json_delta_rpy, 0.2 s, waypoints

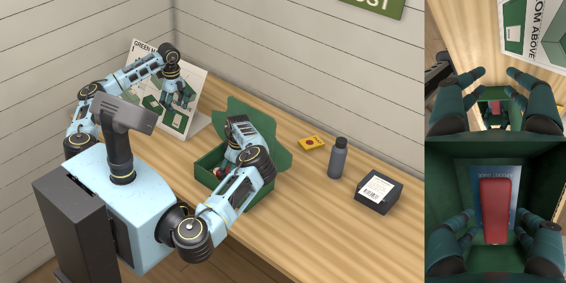R 532 20 66, 1 0 -100, -100 0 -1, 67, tips 19 -41 131, 19 42 131, -19 42 131, -19 -41 131. L 549 341 187, -1 -11 -99, 100 -7 0, 33, tips 18 26 130, 19 -24 130, -19 -25 130, -19 24 130. Base. Camera -445 -794 1290, 55 53 -65, 69 -73 0

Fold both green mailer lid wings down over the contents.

{"right": {"position": {"x": -27.5, "y": -15.0, "z": 46.6}, "rotation": {"roll": 0.9, "pitch": 0.2, "yaw": 0.0}, "thumb": {"thumb_x": 0.0, "thumb_y": -0.8, "thumb_z": 0.0}, "index": {"index_x": 0.0, "index_y": -1.2, "index_z": 0.0}, "middle": {"middle_x": 0.0, "middle_y": -1.2, "middle_z": 0.0}, "ring": {"ring_x": 0.0, "ring_y": -0.4, "ring_z": 0.0}}, "left": {"position": {"x": 33.4, "y": -54.8, "z": 23.1}, "rotation": {"roll": -3.2, "pitch": -0.1, "yaw": 2.5}, "grip": 0.36, "thumb": {"thumb_x": 0.0, "thumb_y": 2.3, "thumb_z": 0.4}, "index": {"index_x": 0.0, "index_y": -4.3, "index_z": 0.6}, "middle": {"middle_x": 0.0, "middle_y": -3.3, "middle_z": 0.6}, "ring": {"ring_x": 0.0, "ring_y": 3.7, "ring_z": 1.0}}, "base": {"forward": -0.2, "left": 0.1, "turn_left": 0.0}}
